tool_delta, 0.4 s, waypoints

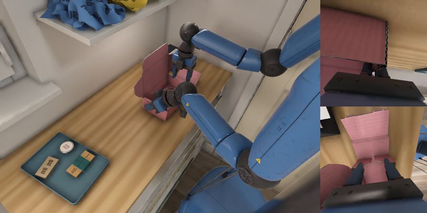R 133 600 739, 0 100 1, 84 1 -55, 59. L -7 638 590, -55 74 39, -57 0 -82, 14. Base. Camera 674, 4 73 68, 100 -6 0

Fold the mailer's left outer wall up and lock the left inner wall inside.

R501499503499500504512 L500499504500501500495 B500500500
